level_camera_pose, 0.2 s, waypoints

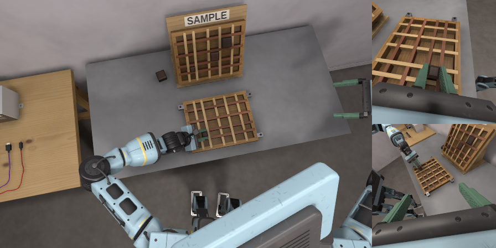R 545 763 263, -81 58 11, 16 3 99, 110. L 88 1039 187, 73 63 27, 21 18 -96, 26. Base. Camera 1113, 0 98 22, 100 0 0
R636691316419558511516503599110 L522760297573563527521518404026 B500500500

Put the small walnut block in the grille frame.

L522762297573563528522518404000
